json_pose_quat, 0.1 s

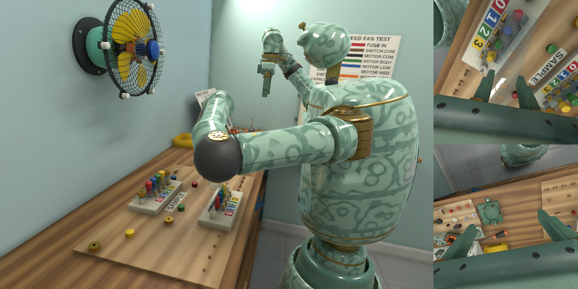R 333 -251 322, 0 0 -100, 0 100 0, 110. L 436 152 102, 1 -1 -100, 93 38 1, 39. Base. Camera 250 873 426, 23 -93 -30, -96 -26 6
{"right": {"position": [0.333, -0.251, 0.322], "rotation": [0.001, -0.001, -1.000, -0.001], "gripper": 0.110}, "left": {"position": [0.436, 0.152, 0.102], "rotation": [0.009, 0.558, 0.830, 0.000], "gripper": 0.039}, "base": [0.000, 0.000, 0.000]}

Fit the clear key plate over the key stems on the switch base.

{"right": {"position": [0.333, -0.250, 0.322], "rotation": [0.001, -0.001, -1.000, 0.000]}, "left": {"position": [0.412, 0.181, 0.100], "rotation": [0.004, 0.649, 0.761, 0.001], "gripper": 0.000}}
